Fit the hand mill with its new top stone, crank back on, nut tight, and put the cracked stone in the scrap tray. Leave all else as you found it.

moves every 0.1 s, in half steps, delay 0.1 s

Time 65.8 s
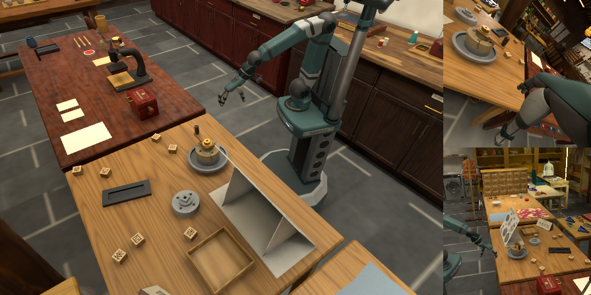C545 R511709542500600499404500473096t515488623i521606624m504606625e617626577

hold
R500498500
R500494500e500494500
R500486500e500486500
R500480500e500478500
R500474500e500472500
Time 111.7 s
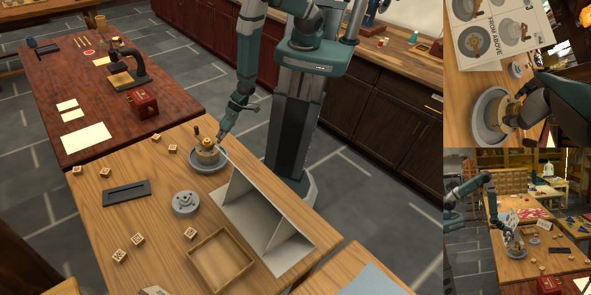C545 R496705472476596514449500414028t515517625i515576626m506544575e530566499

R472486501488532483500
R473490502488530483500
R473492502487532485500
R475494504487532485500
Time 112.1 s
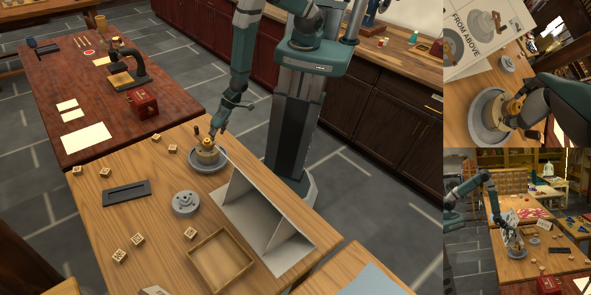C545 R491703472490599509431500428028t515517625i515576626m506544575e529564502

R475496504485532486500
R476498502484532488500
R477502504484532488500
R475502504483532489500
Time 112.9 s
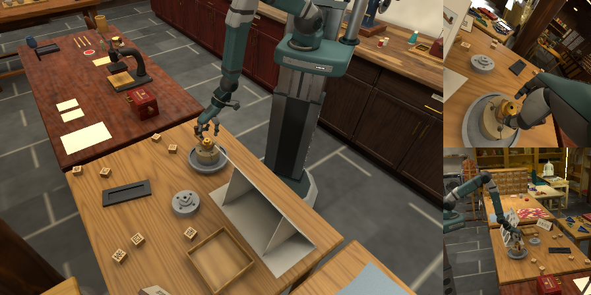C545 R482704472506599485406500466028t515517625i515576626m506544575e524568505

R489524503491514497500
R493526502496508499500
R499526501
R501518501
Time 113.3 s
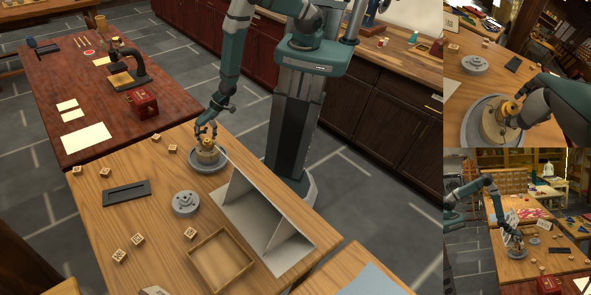C545 R480709472506598480404500473028t515517625i515576626m506544575e521573505

hold
R499502501
hold
hold
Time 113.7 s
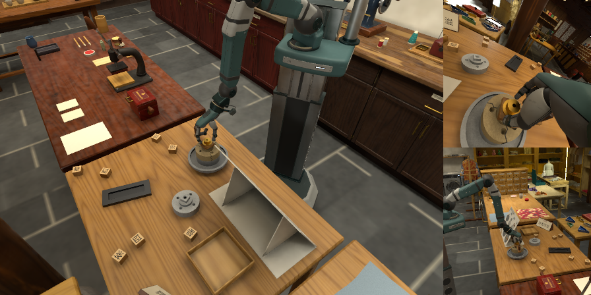C545 R480710472506598480404500473028t515517625i515576626m506544575e521574504

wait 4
R501498499
hold
hold
hold
R500502500
Rt500506500i500493500
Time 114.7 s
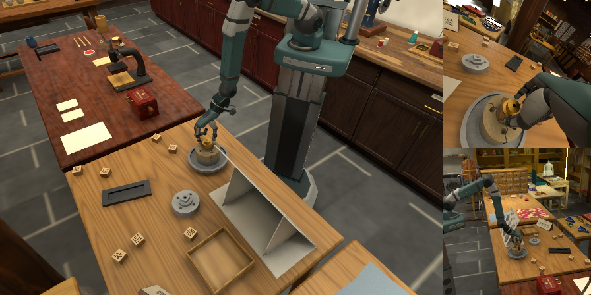C545 R480710472506598480404500472028t515517625i515576626m506544575e521574504

hold
Rt500506500i500493500
Rt500505500i500493500
Rt500505500i500493500
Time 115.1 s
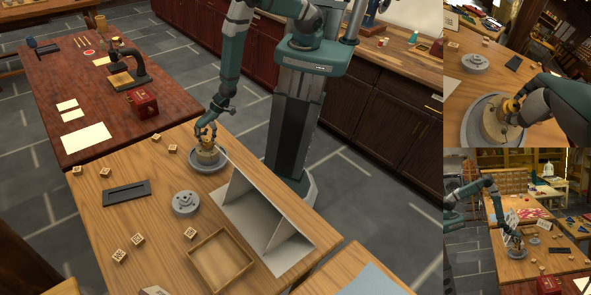C545 R480710472506598480404500472018t515523625i515569626m506544574e521574504

Rt500505500
R501500499500500500500t500501500i500495499
Rt500507498i501490497m500500499
Rt501513496i502484495m500500497
Rt501516495i503481494
R501500501501498501500m500500497
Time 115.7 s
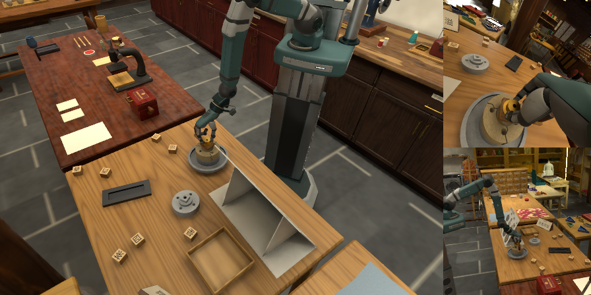C545 R480710472506598480404500472013t515526624i515565626m506544573e521574504

R501500499509488503500m500500497
R503498497517476505500m500500497
R503498494520470508500m500500497
R503498494520468511500
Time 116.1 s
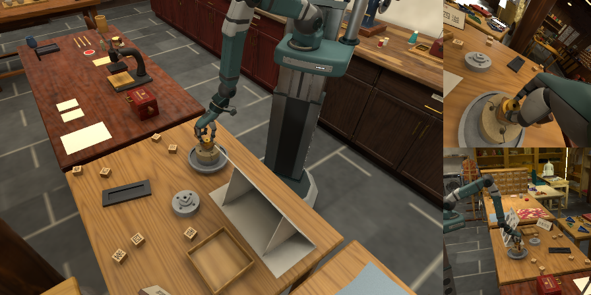C545 R480710472505599488408500462013t518527624i515566626m506544569e521573504

R505498494520468511500t497515496m500500497
R505498494520468511500
R505498494519468512500t495515496m500500497
R506498497517468514500
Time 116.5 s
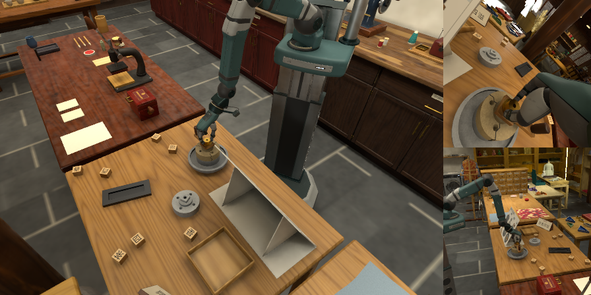C545 R480710472498600503419500442013t520527624i515566626m506544566e522573503

R506500497517468514500t493514496m500501497
R506500497516468515500
R507500495516468518500
R507500495516468518500
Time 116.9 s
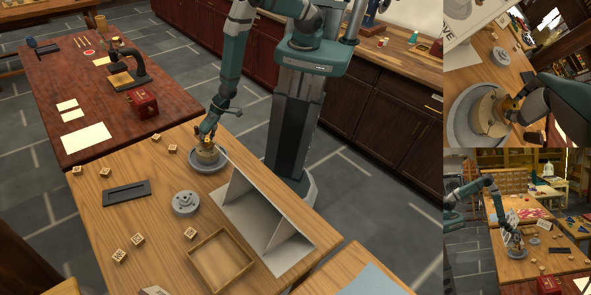C545 R480710472485598513434500425013t519527624i515565626m506545563e523573502

R507500495515468519500
R508500497514470521500
R508500497512470522500t493514496i504481494
R508500497512472522500
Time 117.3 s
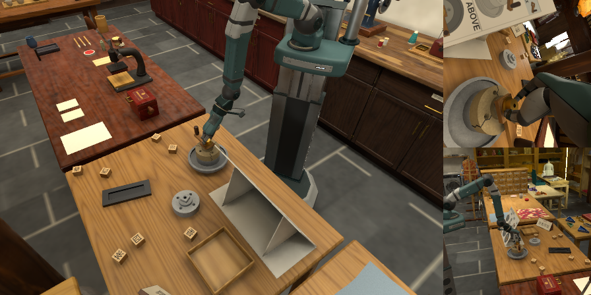C545 R481710472468593518452500413013t520527624i515566626m506545563e523574500

R508498497506482514500
R510494495
R507494495500498500500
hold
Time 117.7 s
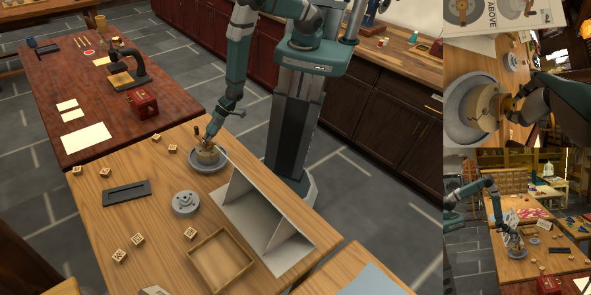C545 R481710472458589518460500408013t515527624i516566626m506545563e524574499

R506496497
hold
Rt503514497
hold
